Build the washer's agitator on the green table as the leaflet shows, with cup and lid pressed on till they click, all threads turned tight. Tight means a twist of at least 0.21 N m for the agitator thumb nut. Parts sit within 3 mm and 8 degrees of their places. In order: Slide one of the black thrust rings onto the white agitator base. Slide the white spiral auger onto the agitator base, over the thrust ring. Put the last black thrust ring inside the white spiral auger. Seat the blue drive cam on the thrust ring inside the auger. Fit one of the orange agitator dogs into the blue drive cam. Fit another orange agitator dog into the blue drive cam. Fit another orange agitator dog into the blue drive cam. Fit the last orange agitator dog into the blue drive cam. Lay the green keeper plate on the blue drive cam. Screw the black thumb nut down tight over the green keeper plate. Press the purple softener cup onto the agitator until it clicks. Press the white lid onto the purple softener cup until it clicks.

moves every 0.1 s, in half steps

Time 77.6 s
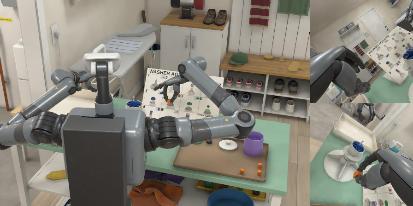C529 R514724676499600500419499558049t521546622i526571625m506653601r478642599e579707590 L428723708539581543445559441036t517480623i526427624m506427624r485427621e342737613

R413434516
R416440533
R419448553
R418462565
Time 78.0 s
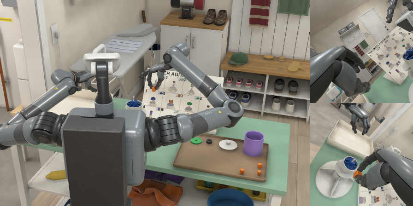C529 R496712684498600500419498558049t521546622i526571625m506653601r478642599e571706609 L428723708539581543445559441036t517480623i526427624m506427624r485427621e342737613

R415476568
R417500569
R423528562
R443558549
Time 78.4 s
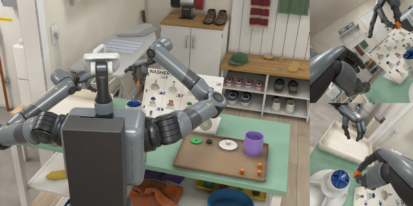C529 R479714698499600500419499558049t521546622i526571625m506653601r478642599e557706627 L428723708539581543445559440036t517480623i526427624m506427624r485427621e342737613

R464578534
R483578516
R495564505
R500536500
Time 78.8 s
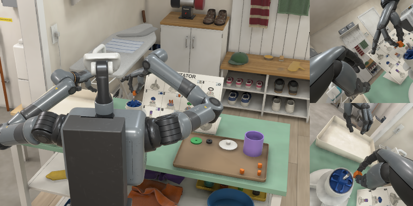C529 R475728701498600501419498558049t521546622i526571625m506653601r478642599e554713628 L428723708539581543445559441036t517480623i526427624m506427624r485427621e342737612

hold
hold
hold
R507500496501504511500
R515502490504506518500
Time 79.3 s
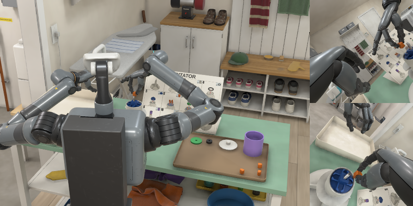C529 R476729701495600501420495559049t521546622i526571625m506653601r478642599e556715627 L428723708540581543445559441036t517480623i526427624m506427624r485427621e342737612

R513508491503504513500
R507512496
R500520500
R498524501
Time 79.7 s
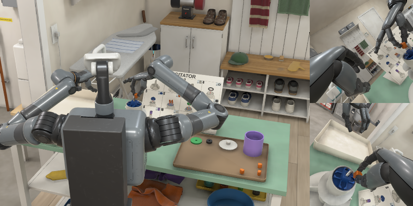C529 R477731700489599503421490561049t521546622i526571625m506653601r478642599e559718623 L428723708540581543445559441036t517480623i526427624m506427624r485427621e342737613

R498524499
R501520498e503502497
R500514500
R500510500
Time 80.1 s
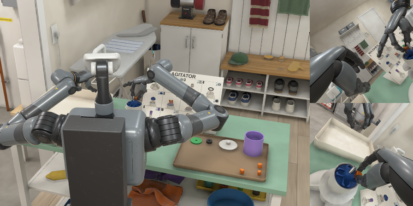C529 R477736700489599503421490561049t521546622i526571625m506653601r478642599e559719622 L428723708539581543445559441036t517480623i526427624m506427624r485427621e342737613

R500510500
R500510500
R500508500
R500506500
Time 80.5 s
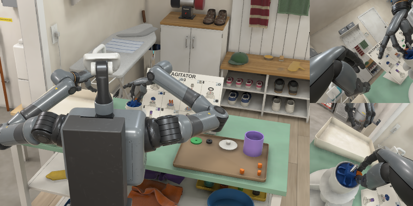C529 R477738700489599503421490561049t521546622i526571625m506653601r478642599e559720622 L428723708540581543445559441036t517480623i526427624m506427624r485427621e342737613

R500504500
hold
hold
Rt498491502i500502500
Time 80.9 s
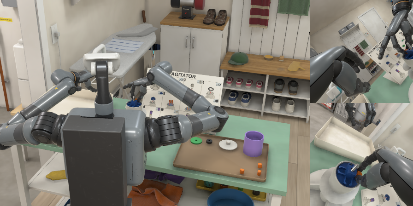C529 R477738700489599503421490561049t521546622i526571625m506653601r478642599e559720622 L428723708540581543445559441036t517480623i526427624m506427624r485427621e342737613

Rt498490502i500504500
Rt498489503
Rt499491502i500502500
Rt499494501i500499500
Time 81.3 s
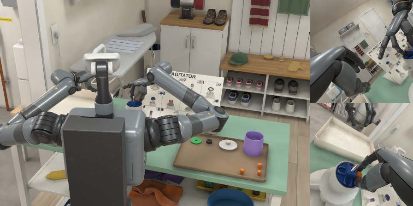C529 R477738700489599503421490561061t519536624i526574625m506653601r478642599e559720622 L428723708540581543445559441036t517480623i526427624m506427624r485427621e342737613

Rt499495500
Rt499495500
hold
hold
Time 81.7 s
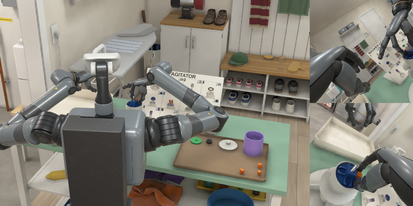C529 R477738700489599503421490561063t519534624i526573625m506653601r478642599e559720622 L428723708540581543445559441036t517480623i526427624m506427624r485427621e342737612

R502476501t499496501r500502498
R505448497500498500500
R518422488500490500500
R538416475501480498500
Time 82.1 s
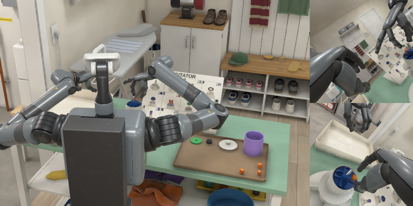C529 R479729699489599502419490558067t518530625i526573625m506653601r478644597e560716623 L428723708540581543445559441036t517480623i526427624m506427624r485427621e342737613

R572434457501474498500
R599464440501472498500
R612494431499470498500i500500499
R614512429499470498500
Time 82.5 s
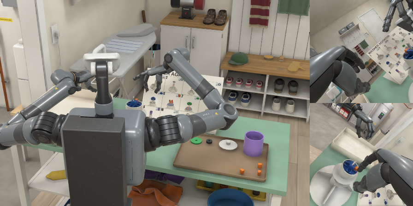C529 R497720688490600501409491541067t518529625i526573625m506653601r478644597e569713613 L428723708540581543445559441036t517480623i526427624m506427624r485427621e342737613

R614526431499470498500e544498421
R612532437499470498500e537496423
R617540451499468498500e527498437
R621544464499468498500
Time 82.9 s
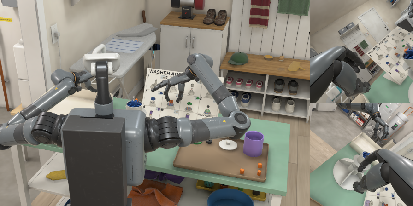C529 R522726675492600500402492519067t518529625i526573624m506653601r478644597e577713596 L428723708540581543445559441036t517480623i526427624m506427624r485427621e342737613

R622546469499470496500
R621550464497470495500
R617552457499472496500
R615552450499472498500e508492461
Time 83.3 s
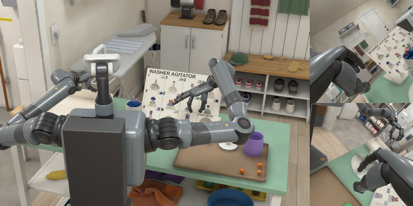C529 R548736667493600499400493497067t518529625i526573624m506653601r478644597e579714588 L428723708540581543445559441036t517480623i526427624m506427624r485427621e342737613

R613552443499472496500e510470461
R608554438499472496500e510468457
R601558432499474496500e509464459
R596558429501472496500e508466463
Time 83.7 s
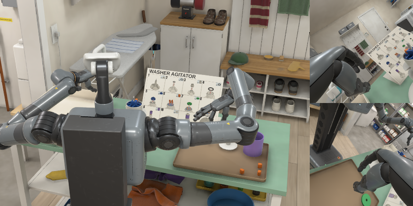C529 R571747654495600498403495477067t518529625i526573624m506653601r478644597e581707579 L428723708540581543445559441036t517480623i526427624m506427624r485427621e342737612

R591564423501472496500e506482464
R584566419501472498500e502470469
R571572420499472498500e499466473
R557572426499474496500e499478475
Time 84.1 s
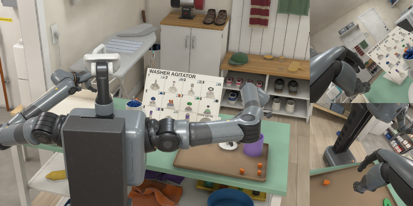C529 R589761638496600498410496457067t518529625i526573624m506653601r478644597e581701572 L429723708540581543445559441036t517480623i526427624m506427624r485427621e342737613

R535566441501478496500e501496480
R515556459501484498500e500500485
R506530479e500498494
R500510494e501500498
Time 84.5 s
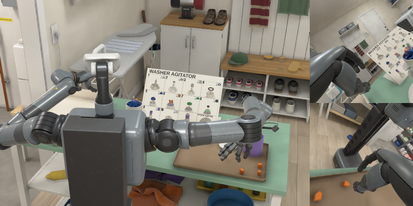C529 R594773628498600499416497447067t518529625i526573624m506653601r478644597e581700569 L429723708540581543445559441036t517480623i526427624m506427624r485427621e342737613

hold
hold
R500498500500498500500t497481500i500496500
Rt497483499
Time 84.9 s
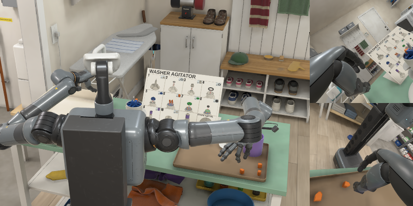C529 R593773628498600498416497446070t518526625i526572624m506653601r478644597e581700569 L428723708539581543445559441036t517480623i526427624m506427624r485427621e342737613

R500500500500500500500t500501500
Rt502513500
Rt502516499
Rt501509499
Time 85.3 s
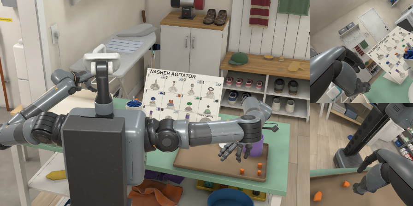C529 R593773628498600498416497446066t518528625i526569624m506653601r478644597e581700569 L428723708540581543445559441036t517480623i526427624m506427624r485427621e342737613

hold
Rt500502500
hold
hold
R502516501500502500500t499495500r500500501
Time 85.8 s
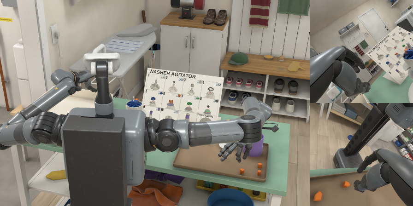C529 R593773628498600499416497446062t518533624i526569624m506653601r478644597e581700569 L428723708540581543445559441036t517480623i526427624m506427624r485427621e342737613

R504534501
R506546502500504500500r500500501
R506548502501504498500t500499500r500500499
R502542499t500501500r500502498
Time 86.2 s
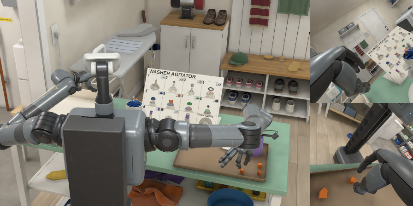C529 R594783628498600498414498448066t518528624i526569624m506653601r478644598e582707569 L428723708539581543445559441036t517480623i526427624m506427624r485427621e342737613

R500534500t501502500
R498526499500500500500r500502498
R500520500r500502498
Rt500501500r500502498
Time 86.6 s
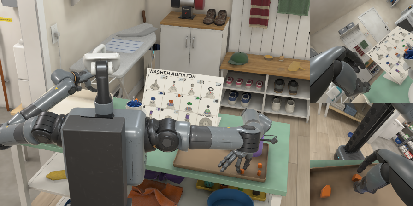C529 R594788629498600498414498448065t518529624i526569624m506653601r478646596e581712570 L428723708539581543445559441036t517480623i526427624m506427624r485427621e342737613

R500502500r500502498
Rr500502498
hold
Rt499495500i500497500r500501498
Ri499494498r500499501
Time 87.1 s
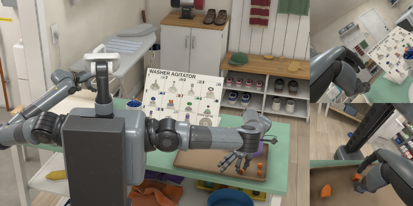C529 R594788629498600498414498448065t518529624i525568624m506653601r478647593e581712570 L428723708540581543445559441036t517480623i526427624m506427624r485427621e342737613

Rt500502500r500498502
Rt502511499i499494499r500497504
Ri500496499
Rt502510498i500496499
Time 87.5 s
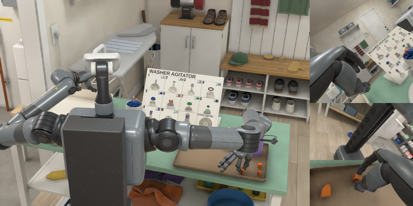C529 R594788629498600498414498448056t519534624i525562623m506653601r478645597e581712570 L428723708540581543445559441036t517480623i526427624m506427624r485427621e342737613

Rt501508498i500494498
Rt501509498
hold
hold
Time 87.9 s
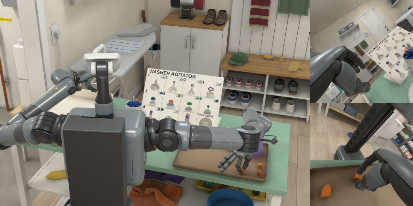C529 R594788629498600498414498448054t519536624i525562623m506653601r478644597e581712570 L428723708540581543445559441036t517480623i526427624m506427624r485427621e342737613

R500484500t502507498
R499464502
R498442508500498500500
R493428519500496500500
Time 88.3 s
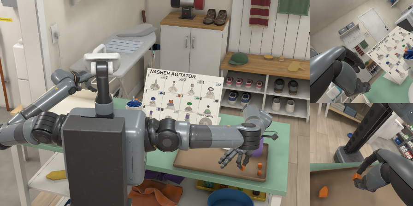C529 R594781629498600498415498448054t519537624i525562623m506653601r478644597e582708570 L428723708539581543445559441036t517480623i526427624m506427624r485427621e342737613

R484420537500496500500
R472418550500494500500e500488529
R460422557500494500500e498482537
R449426559499494502500e496482538
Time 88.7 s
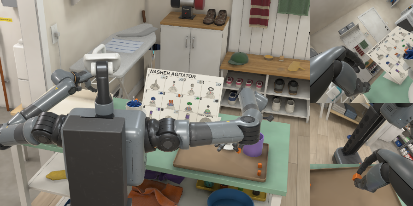C529 R589764639499600498417498445054t519537624i525562623m506653601r478644597e581704575 L428723708539581543445559441036t517480623i526427624m506427624r485427621e342737613

R443430559499494502500e495492542
R438434560500494500500e492492544
R432438558500494500500e491490547
R429440557502494501500e490482551
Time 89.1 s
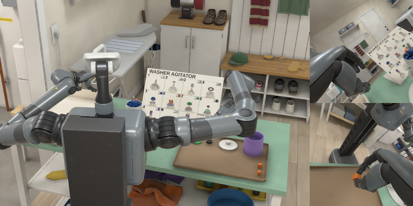C529 R576749652499600498420498441054t519537624i525562623m506653601r478644597e580701585 L428723708539581543445559441036t517480623i526427624m506427624r485427621e342737612

R423446554499494502500e486482550
R420446551499494502500e485482550
R419448548502494501500e483482554
R415448545502494501500e481482549
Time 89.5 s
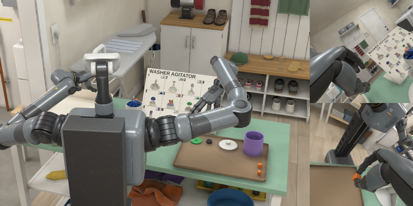C529 R559737663499600498422498437054t519537624i525562623m506653601r478644597e577698596 L428723708539581543445559441036t517480623i526427624m506427624r485427621e342737613

R412450541502494501500e479486548
R410452536500494500500e476490550
R409454531499494502500
R407456529499494502500
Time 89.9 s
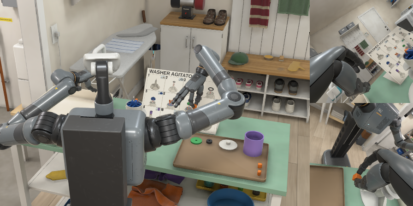C529 R539727671499600498425498433054t519537624i525562623m506653601r478644597e572695607 L428723708539581543445559441036t517480623i526427624m506427624r485427621e342737613

R404456524501494502500
R404458520502494501500
R401458515500492500500e463488546
R401460515499492502500e455484552
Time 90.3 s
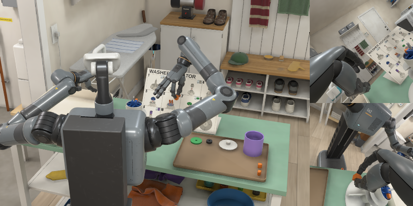C529 R518718676499600498429498430054t519537624i525562623m506653601r478644597e564694619 L428723708539581543445559441036t517480623i526427624m506427624r485427621e342737612

R403464523499494502500e446486556
R405470537500494500500e434488559
R407474545502494501500e426486559
R406482549502494501500e414484560
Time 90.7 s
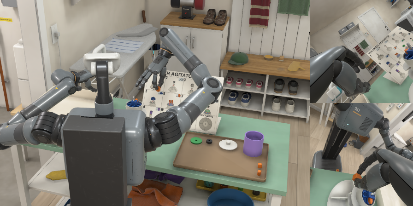C529 R497711683499600498432498426054t519537624i525562623m506653601r478644597e550691632 L428723708539581543445559441036t517480623i526427624m506427624r485427621e342737613

R407492552501492502500e408480550
R407502554501492502500e399478545
R412520551502494501500e398488539
R417538546500494500500e397500528
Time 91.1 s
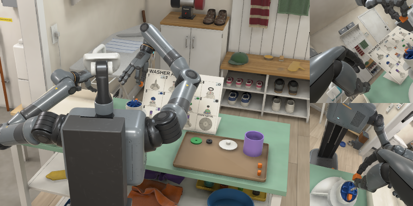C529 R477711694499600498436497423054t519537624i525562623m506653601r478644597e528687642 L428723708539581543445559441036t517480623i526427624m506427624r485427621e342737613

R434560536502494501500e420514522
R455574527502494501500e445526512
R477572517502496501500e473530507
R492556506502496501500
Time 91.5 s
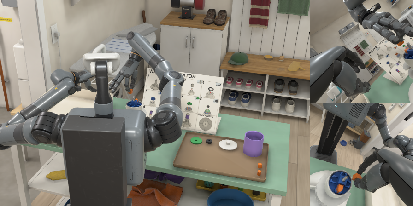C529 R466725700499600497440497420054t519537624i525562623m506653601r478644597e515691645 L428723708540581543445559440036t517480623i526427624m506427624r485427621e342737612

R499532502
R500510500
hold
hold
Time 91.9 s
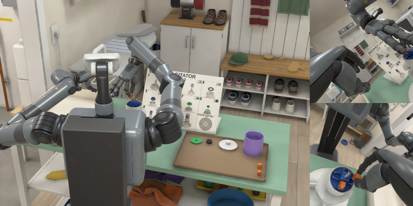C529 R466729700499600498441498420054t519537624i525562623m506653601r478644597e515694645 L428723708540581543445559441036t517480623i526427624m506427624r485427621e342737613

R501502496505504497500
R500508492510506494500
R502516492
R501522496502502499500
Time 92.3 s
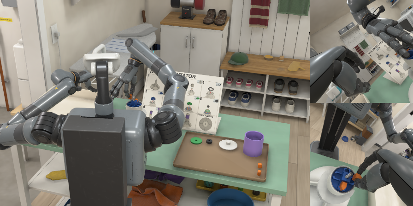C529 R466731699502600502439503421054t519537624i525562623m506653601r478644597e520695645 L428723708540581543445559441036t517480623i526427624m506427624r485427621e342737613

R499524502
R499522502
R500514500
R501510498
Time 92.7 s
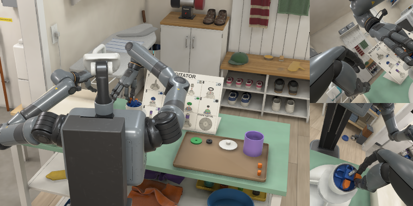C529 R466735699502600503438503421054t519537624i525562623m506653601r478644597e521697645 L428723708540581543445559441036t517480623i526427624m506427624r485427621e342737613

R501508498
R500508500
R500508500
R500508500
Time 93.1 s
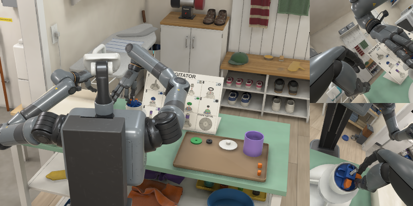C529 R466737699502600503438503421054t519537624i525562623m506653601r478644597e521698645 L428723708540581543445559441036t517480623i526427624m506427624r485427621e342737613

R500504500
hold
hold
Rt500496500i500503500
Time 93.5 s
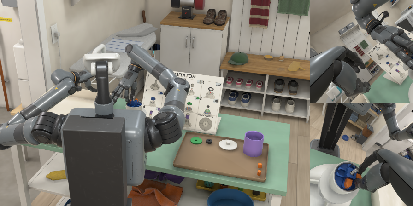C529 R466738699502600503438503421054t519537624i525562623m506653601r478644597e521698645 L428723708540581543445559441036t517480623i526427624m506427624r485427621e342737613

Rt500497499
hold
Rt500497500i500503500
Rt500498500i500504500
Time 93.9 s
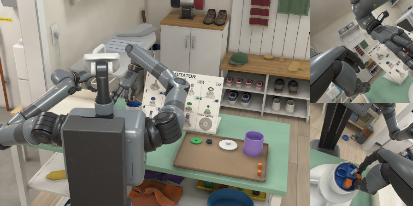C529 R466738699502600503438503421059t519533623i525565623m506653601r478644597e521698645 L428723708540581543445559441036t517480623i526427624m506427624r485427621e342737613

Rt500500501i500504501
Rt500502500i500501501
Rt500503499
Rt500500499i500500501
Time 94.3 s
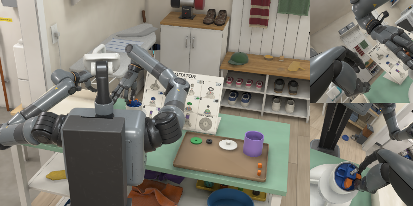C529 R466738699502600503438503421060t519534623i525568624m506653601r478644597e521698645 L428723708540581543445559441036t517480623i526427624m506427624r485427621e342737613

hold
Rt500500499i500501501
hold
R500498500t500500501
R500486500
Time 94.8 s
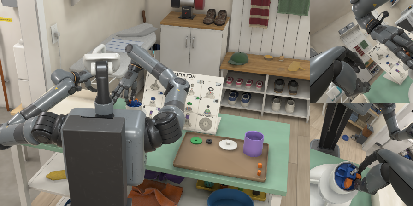C529 R466737699502600503438503421060t519534623i526569625m506653601r478644597e521698645 L428723708540581543445559441036t517480623i526427624m506427624r485427621e342737613

R501472498t500499502
R501466498t500499501
R500466500e494478498
R500478500
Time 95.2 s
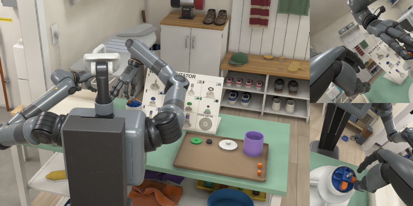C529 R466730699502600503438503421062t519533624i526569625m506653601r478644597e520695645 L428723708540581543445559441036t517480623i526427624m506427624r485427621e342737613

hold
hold
hold
hold
Rt500501500e497518503
